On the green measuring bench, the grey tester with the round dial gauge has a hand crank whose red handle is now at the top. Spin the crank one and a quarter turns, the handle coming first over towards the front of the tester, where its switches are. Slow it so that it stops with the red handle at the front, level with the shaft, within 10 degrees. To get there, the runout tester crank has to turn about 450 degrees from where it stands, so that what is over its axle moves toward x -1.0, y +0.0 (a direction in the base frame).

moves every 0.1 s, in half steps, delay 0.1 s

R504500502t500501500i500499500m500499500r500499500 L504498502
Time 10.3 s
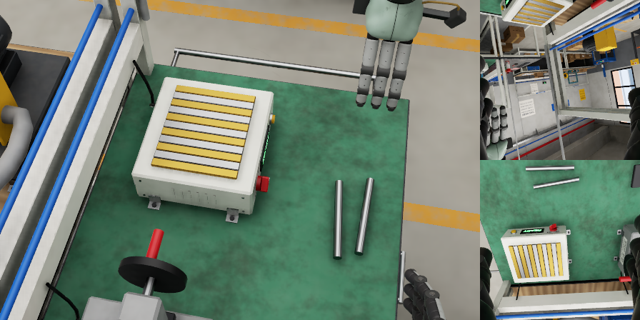C557 R552679414499600500481500402126t500425645i523574647m500574647r477574647e628621425 L540690317451550572413477457126t500576645i523426647m500426647r477426647e597699211

Rt500497498i500497500m500497500r500497500
Rt500510503i500482505m500482505r500482505
Rt500512504i500482505m500482505r500482505
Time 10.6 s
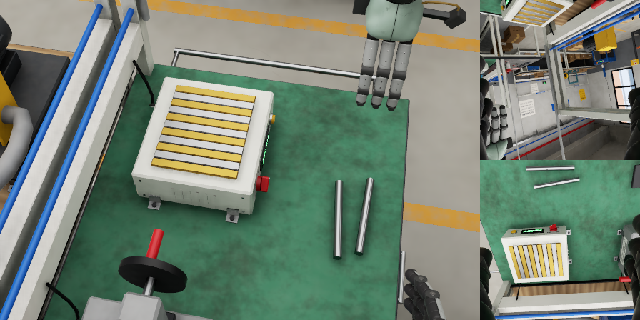C557 R552679414499600500481500402126t500425645i523571647m500571647r477571647e628621425 L540690317452550572413477457126t500576645i523426647m500426647r477426647e597699211

Rt500512504i500483504m500483504r500482504
Rt500510502i500489501m500489501r500481502
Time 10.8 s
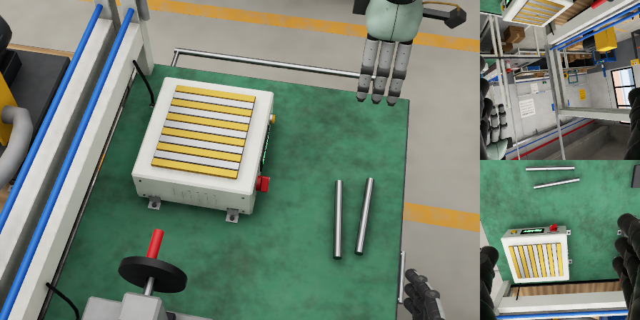C557 R552679414499600500481500402108t500432647i523558651m500558651r477558651e628621425 L540690317452550572413477457126t500576645i523426647m500426647r477426647e597699211

Rt500508501i500493500m500493500r500481501
Rt500507500i500494499m500494499r500481500
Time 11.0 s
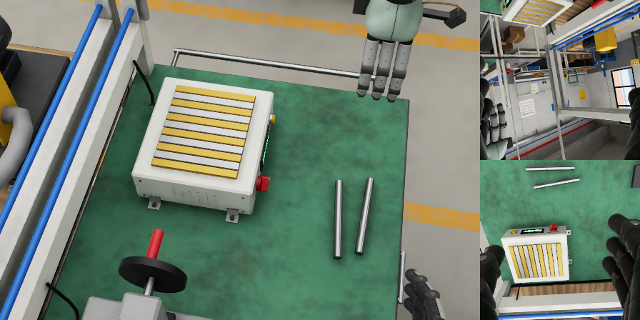C557 R552679414499600500481500402096t500438649i523551652m500551652r477547652e628621425 L540690317452550572413477457126t500576645i523426647m500426647r477426647e597699211

Rt500508500i500494499m500494499r500482499
Rt500509500i500494499m500494499r500482498
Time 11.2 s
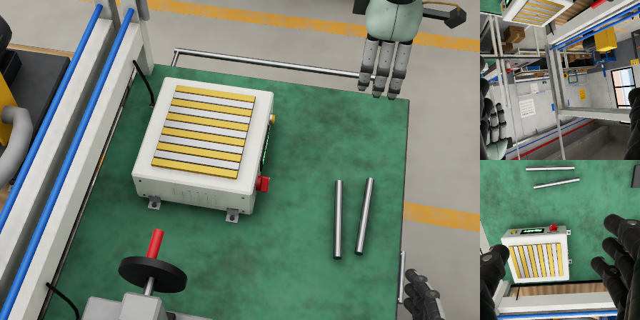C557 R552679414499600500481500402088t500442649i523548651m500548651r477536652e628621425 L540690317452550572413477457126t500576645i523426647m500426647r477426647e597699211

Rt500511500i500494499m500494499r500482497
Rt500512499i500494499m500494499r500482496
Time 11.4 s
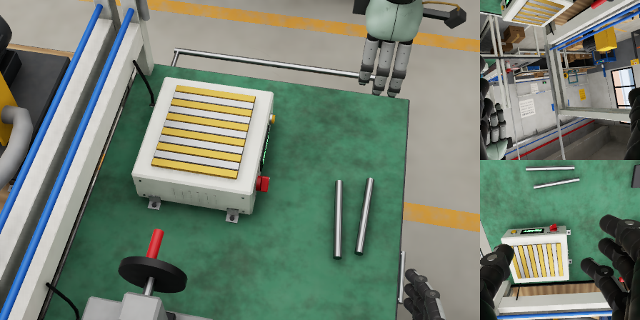C557 R552679414499600500481500402080t500446649i523544650m500544650r477525651e628621425 L540690317452550572413477457126t500576645i523426647m500426647r477426647e597699211

Rt500512498i500494498m500494498r500483495
Rt500511497i500495498m500495498r500483494
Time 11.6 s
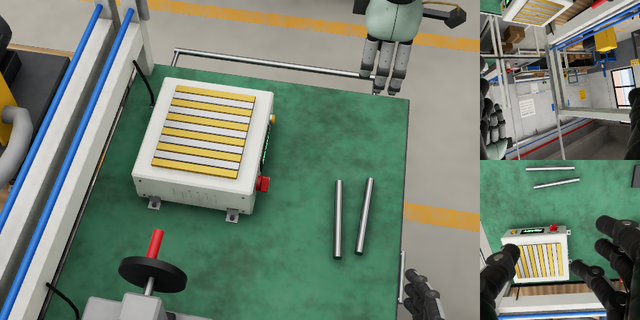C557 R552679414499600500481500402069t500453649i523540650m500540650r477514649e628621425 L540690317452550572413477457126t500576645i523426647m500426647r477426647e597699211

Rt500510497i500495498m500495498r500484493
R504498502i500496498m500496498r500484492
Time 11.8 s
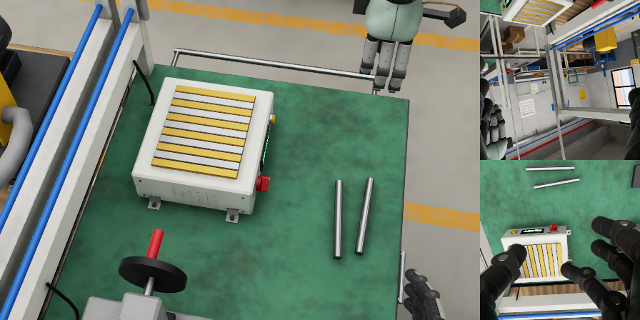C557 R552679414499600500481500402059t500460647i523537648m500537648r477504645e628621425 L540690317452550572413477457126t500576645i523426647m500426647r477426647e597699211

R505498504r500485491
R506498505t500502499r500488491
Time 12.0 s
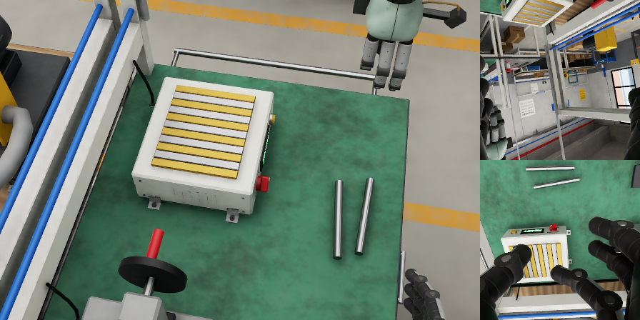C557 R552679414499600500481500402052t500464646i523534647m500534647r477494640e628621425 L540690317452550572413477457126t500576645i523426647m500426647r477426647e597699211

Rr500491493
Rr500494494
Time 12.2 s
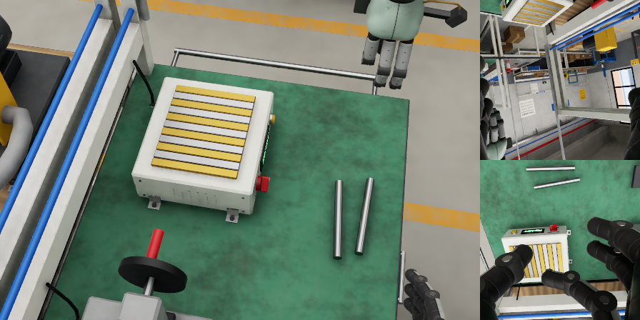C557 R552679414499600500481500402050t500465645i523533647m500533647r477487635e628621425 L540690317452550572413477457126t500576645i523426647m500426647r477426647e597699211

Rr500496494
R500500500r500497495
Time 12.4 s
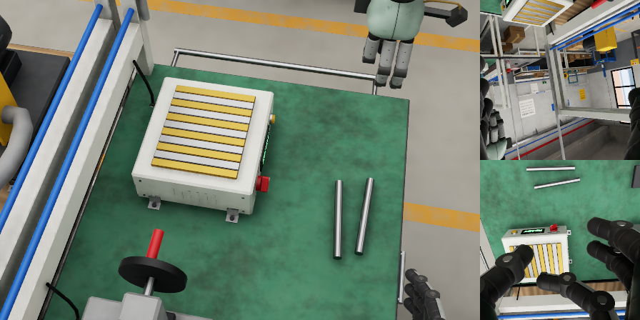C557 R552679414499600500481500402050t500466645i523533647m500533647r477483631e628621425 L540690317452550572413477457126t500576645i523426647m500426647r477426647e597699211

R493506497498494504500r500498495
R481512494497486507500r500498495e495506524
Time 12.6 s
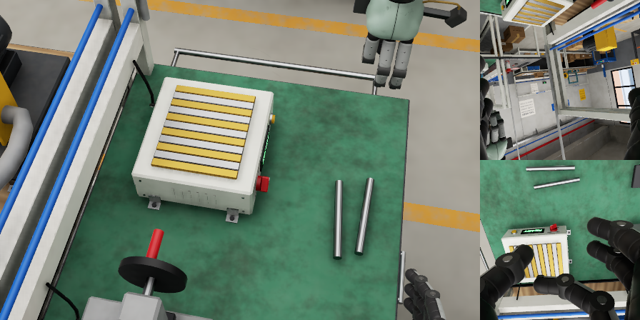C557 R552679414499600500482500402050t500466645i523533647m500533647r477481628e628621425 L540690317452550572413477457126t500576645i523426647m500426647r477426647e597699211

R470520492496480508500r500498495
R461526486495474511500r500498495
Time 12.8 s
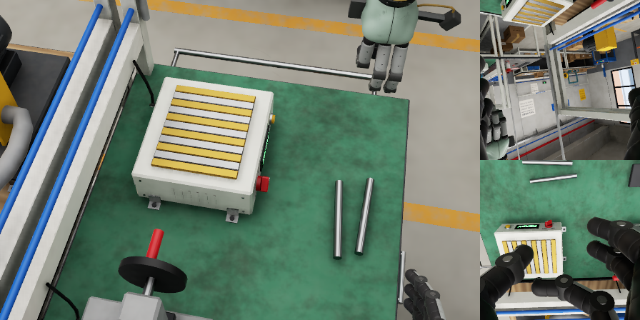C557 R549681413496600499488498401050t500466645i523533647m500533647r477480624e628622428 L540690317452550572413477457126t500576645i523426647m500426647r477426647e597699210

R451530483496470515500r500499495
R447532481497466517500r500499495
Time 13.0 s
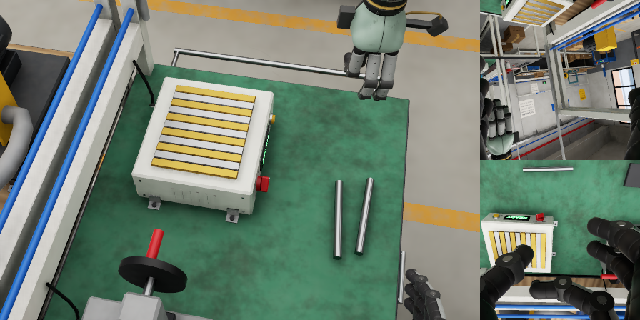C557 R543684411493600496499496400050t500466645i523533647m500533647r477479621e625624431 L540690317452550572413477457126t500576645i523426647m500426647r477426647e597699211

R448536479497466517500r500499495e460530544
R449536480497466517500r500499495e455536547
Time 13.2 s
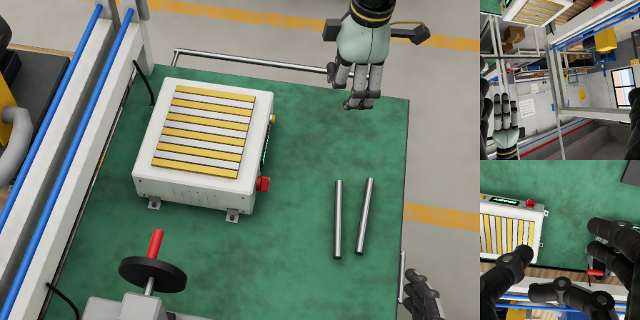C557 R537688408487599494512496401050t500466645i523533647m500533647r477478618e622626435 L540690317452550572413477457126t500576645i523426647m500426647r477426647e597699210

R447538481498466518500r500499495e454538543
R448538483500466520500r500499495e459536535
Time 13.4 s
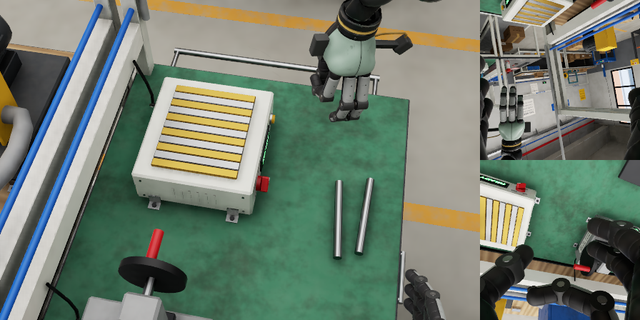C557 R531692406482598492525496403050t500466645i523533647m500533647r477478615e617630440 L540690317451550572413477457126t500576645i523426647m500426647r477426647e597699210

R447540481500466520500r500500495
R449538480500468520500r500500495
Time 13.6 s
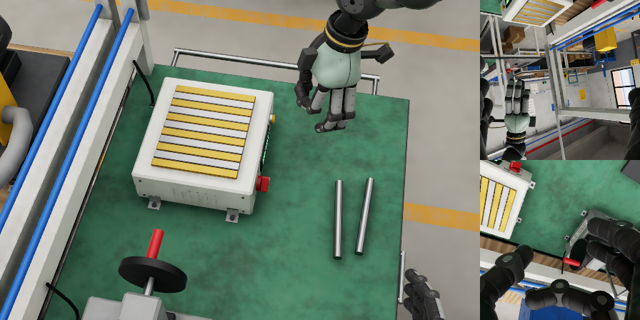C557 R524697404476597489537499407050t500466645i523533647m500533647r477477612e612633444 L540690317452550572413477457126t500576645i523426647m500426647r477426647e597699210

R450540479502466520500r500500495
R452542481504466519500r500500495
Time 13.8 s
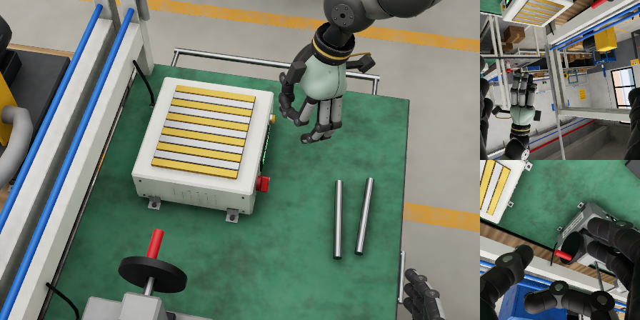C557 R518701401471595486548502412050t500466645i523533647m500533647r477477609e609636446 L540690317452550572413477457126t500576645i523426647m500426647r477426647e597699210

R452542481504468519500r500500495
R450544482504470522500r500500495
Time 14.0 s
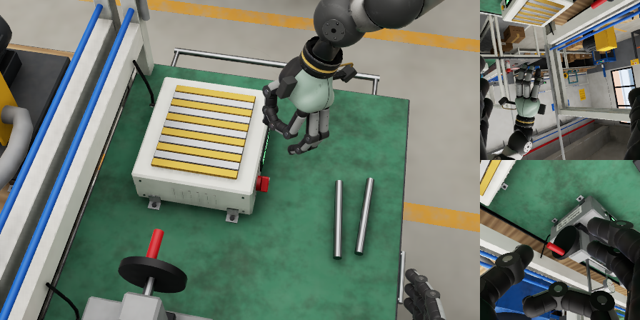C557 R512706399466593484559508419050t500466645i523533647m500533647r477477605e606639447 L540690317452550572413477457126t500576645i523426647m500426647r477426647e597699210

R450546482504470522500r500501495
R453546482506468523500r500501495
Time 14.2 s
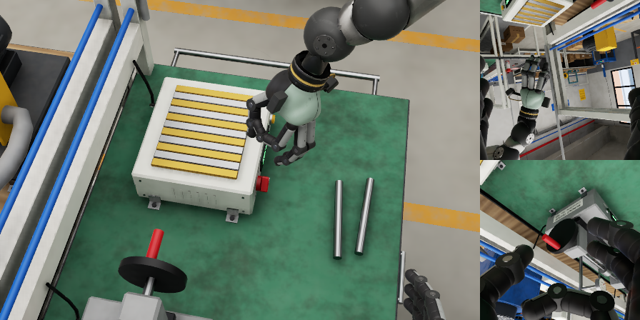C557 R506711396461590482566514427050t500466645i523533647m500533647r477477602e602641448 L540690317452550572413477457126t500576645i523426647m500426647r477426647e597699210

R453548482509468523500r500501496
R452548481509470523500
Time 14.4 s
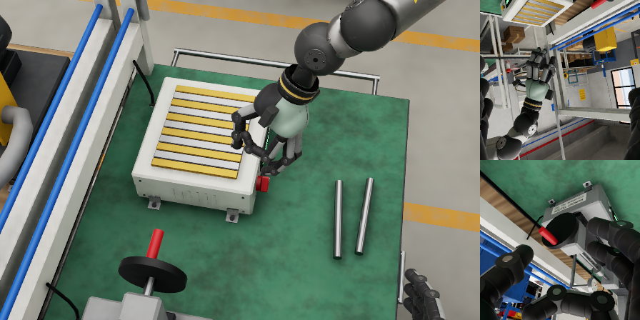C557 R500716394456587479574522436050t500466645i523533647m500533647r477478599e599644448 L540690317452550572413477457126t500576645i523426647m500426647r477426647e597699210

R452546481508472521500e462536502
R452550481509470523500e461542504
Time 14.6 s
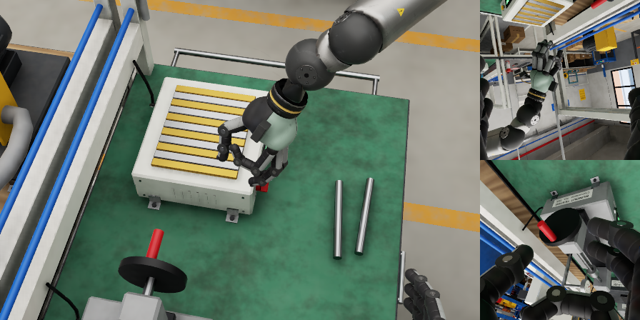C557 R494722392451584478578530445050t500466645i523533647m500533647r477478598e595647448 L540690317452550572413477457126t500576645i523426647m500426647r477426647e597699210

R453550482510472525500
R454550481510472525500
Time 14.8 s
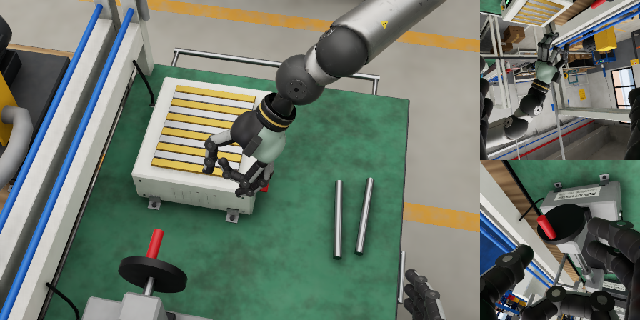C557 R489727389447581475581539455050t500466645i523533647m500533647r477478597e591652448 L540690317451550572413477457126t500576645i523426647m500426647r477426647e597699210

R456550480510474525500
R457550482512474523500e462552498
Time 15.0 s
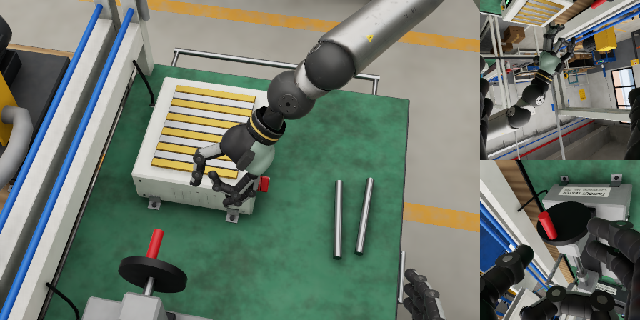C557 R483733387443577473581548466050t500466645i523533647m500533647r477478597e587655447 L540690317452550572413477457126t500576645i523426647m500426647r477426647e597699210

R461546484512478523500e464550499
R469538488510482520500e473536493
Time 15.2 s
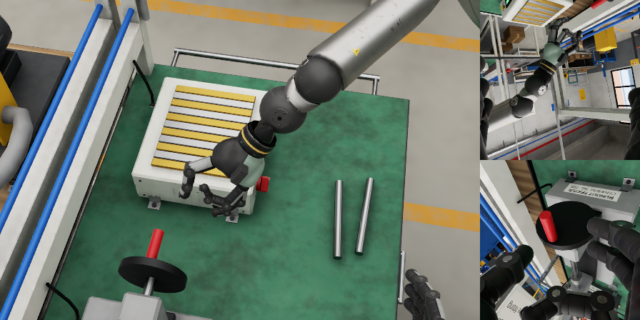C557 R478738385439574471579556476050t500466645i523533647m500533647r477478597e583660447 L540690317451550572413477457126t500576645i523426647m500426647r477426647e597699210

R480526492508488514500e479530495
R489516495504492509500e484526499
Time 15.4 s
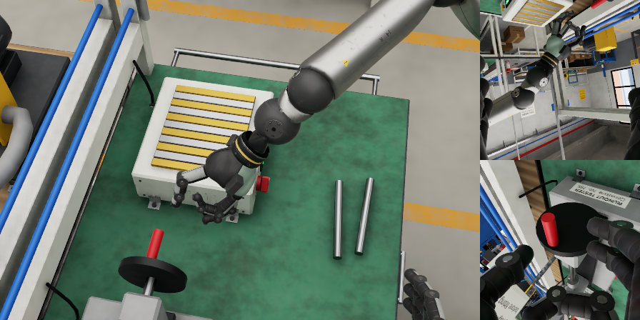C557 R474743383436571470577562483050t500466645i523533647m500533647r477478597e580664446 L540690317452550572413477457126t500576645i523426647m500426647r477426647e597699210

R496506498e492514499
Re494508499
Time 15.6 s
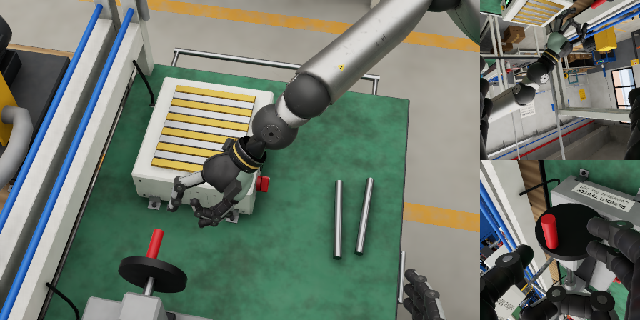C557 R473744383435569469575564485050t500466645i523533647m500533647r477478597e579667446 L540690317452550572413477457126t500576645i523426647m500426647r477426647e597699210

R502498503500500500500
hold
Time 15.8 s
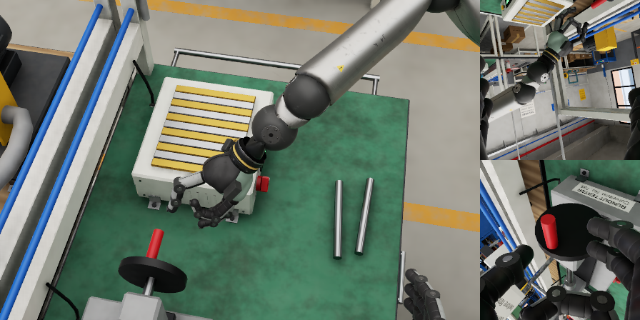C557 R473744383435569469575564485050t500466645i523533647m500533647r477478597e579667446 L540690317452550572413477457126t500576645i523426647m500426647r477426647e597699210

R500500500
R488504494
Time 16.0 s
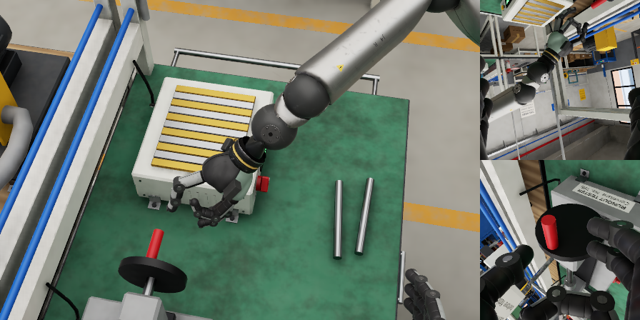C557 R473744383435569469575564486050t500466645i523533647m500533647r477478597e579667446 L540690317452550572413477457126t500576645i523426647m500426647r477426647e597699210

R473510487
R462520481
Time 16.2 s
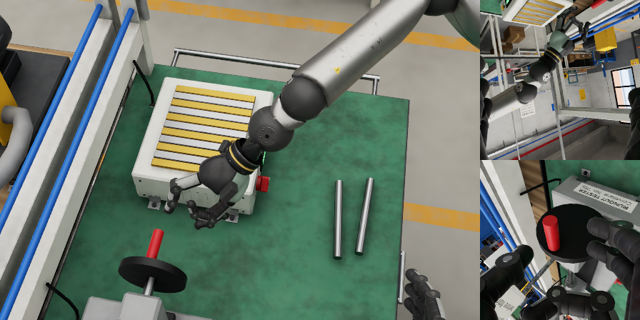C557 R471745382435569469575564485050t500466645i523533647m500533647r477478597e578668445 L540690317451550572413477457126t500576645i523426647m500426647r477426647e597699210

R454528477
R454534477
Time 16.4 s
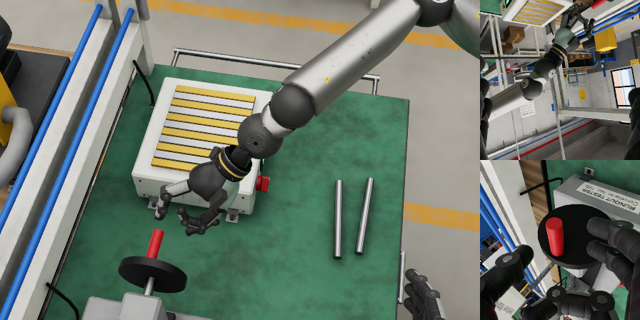C557 R466748379435570469575564485050t500466645i523533647m500533647r477478597e575671442 L540690317451550572413477457126t500576645i523426647m500426647r477426647e597699210

R459534480
R467530485
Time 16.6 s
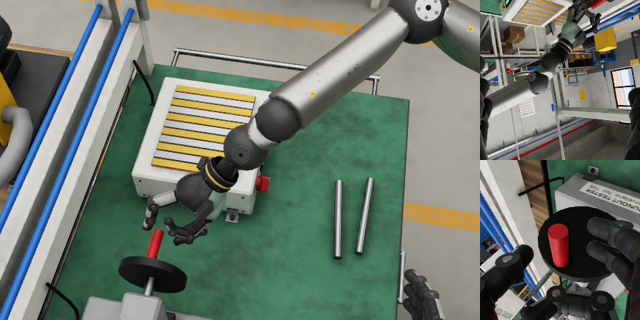C557 R460752377435570469576564486050t500466645i523533647m500533647r477478597e571675437 L540690317452550572413477457126t500576645i523426647m500426647r477426647e597699210

R473526487
R484518492
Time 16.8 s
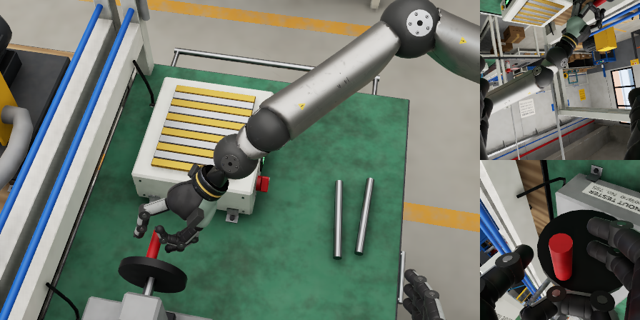C557 R456755375435570469576564486050t500466645i523533647m500533647r477478597e568679432 L540690317452550572413477457126t500576645i523426647m500426647r477426647e597699210

R490512497
R497504500
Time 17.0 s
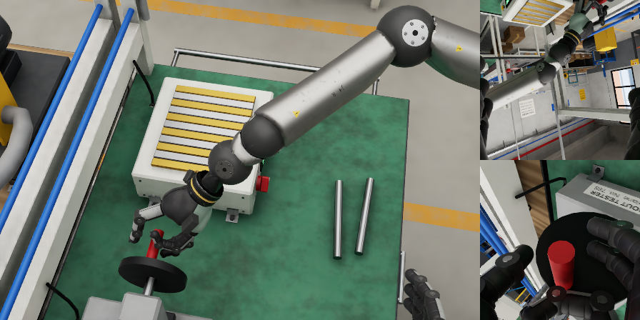C557 R455757374435570469575564486050t500466645i523533647m500533647r477478597e566682430 L540690317452550572413477457126t500576645i523426647m500426647r477426647e597699210

hold
hold
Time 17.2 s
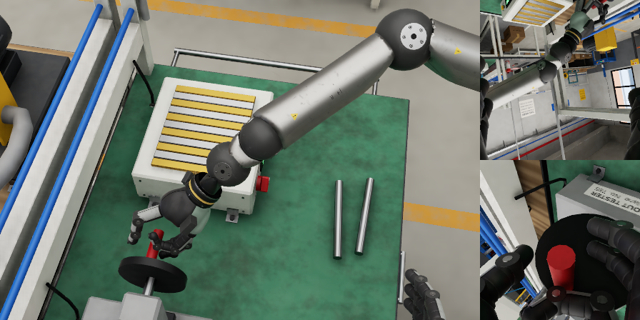C557 R454758374435570469575564486050t500466645i523533647m500533647r477478597e566683429 L540690317452550572413477457126t500576645i523426647m500426647r477426647e597699210

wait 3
R501498502
hold
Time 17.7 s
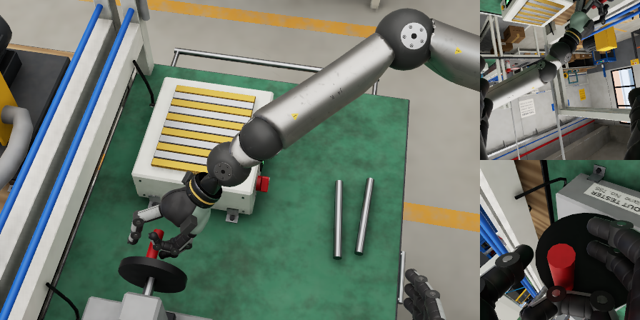C557 R454758374435569469575564486050t500466645i523533647m500533647r477478597e566683429 L540690317452550572413477457126t500576645i523426647m500426647r477426647e597699210

hold
R504496502t500502500
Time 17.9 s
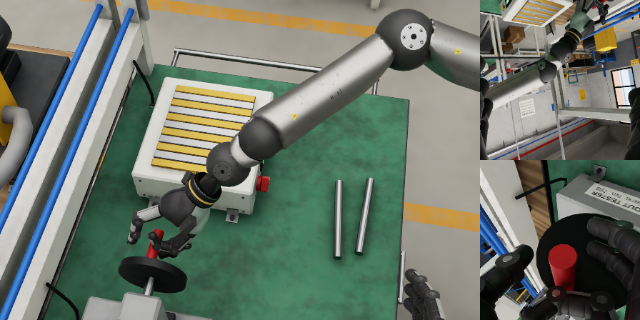C557 R454758374435569470575564486050t500466645i523533647m500533647r477478597e566683429 L540690317452550572413477457126t500576645i523426647m500426647r477426647e597699210

Rt500517501i500490501m500490501
Rt500516501i500492502m500492502
Rt500517500i500491501m500491501
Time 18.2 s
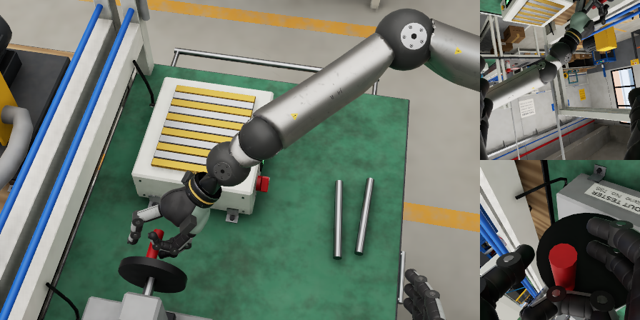C557 R454758374435569470575564486045t500469645i523531647m500531647r477478597e566683429 L540690317452550572413477457126t500576645i523426647m500426647r477426647e597699210

Rt500513499i500490500m500490500
Ri500489499m500489499
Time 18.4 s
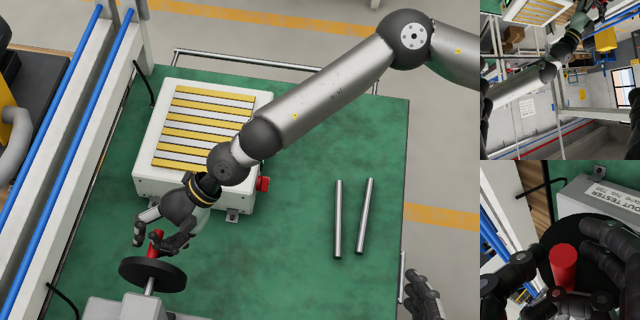C557 R454758374435569470575564486028t500480646i523525648m500525648r477478597e566683429 L540690317452550572413477457126t500576645i523426647m500426647r477426647e597699210

Ri500489499m500489499
Ri500491499m500491499
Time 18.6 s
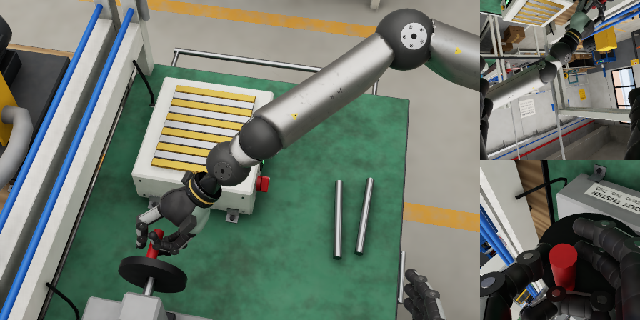C557 R454758374435569470575564486015t500486645i523519648m500519648r477478597e566683429 L540690317452550572413477457126t500576645i523426647m500426647r477426647e597699210

Ri500494499m500494499
hold
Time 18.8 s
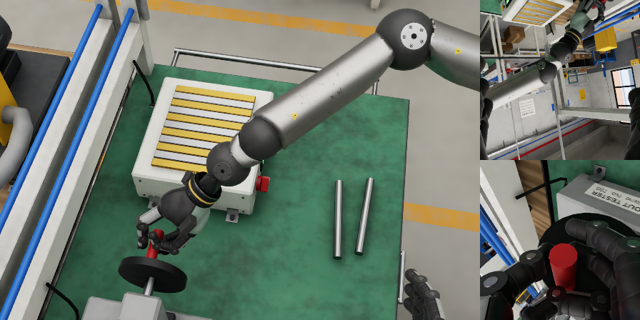C557 R454758374435569470575564486007t500488645i523513647m500513647r477478597e566683429 L540690317452550572413477457126t500576645i523426647m500426647r477426647e597699210

hold
R513500501
